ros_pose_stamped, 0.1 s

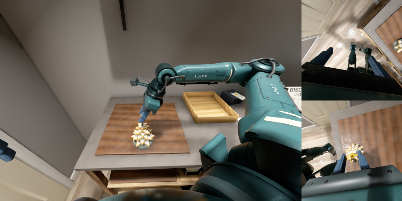R 389 -182 194, 20 37 -91, 87 -50 -1, 35. L 356 217 290, 0 0 -100, 0 -100 0, 110. Base. Head -32 36. Camera 103 -47 511, 68 -43 -59, -54 -84 0
right_pose: {position: {x: 0.3894, y: -0.1822, z: 0.1940}, orientation: {x: -0.845, y: -0.490, z: -0.184, w: 0.110}}
right_gripper: {position: 0.0346}
left_pose: {position: {x: 0.3559, y: 0.2165, z: 0.2904}, orientation: {x: 1.000, y: 0.000, z: 0.000, w: 0.000}}
left_gripper: {position: 0.1100}
base: {forward: 0.0000, left: 0.0000, turn_left: 0.000}
head: {pan: -0.566, tilt: 0.635}

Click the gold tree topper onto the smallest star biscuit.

right_pose: {position: {x: 0.3894, y: -0.1822, z: 0.1890}, orientation: {x: -0.845, y: -0.490, z: -0.184, w: 0.110}}
right_gripper: {position: 0.0000}
head: {pan: -0.564, tilt: 0.635}
